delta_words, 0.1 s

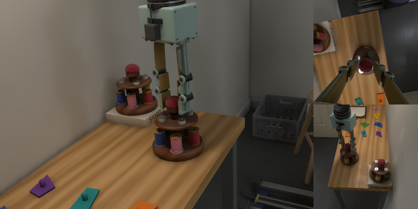R 13 348 825, 0 100 0, 67 0 -75, 56. Camera 487, -4 39 92, 100 9 0

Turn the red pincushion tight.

R right 0 ccw 21
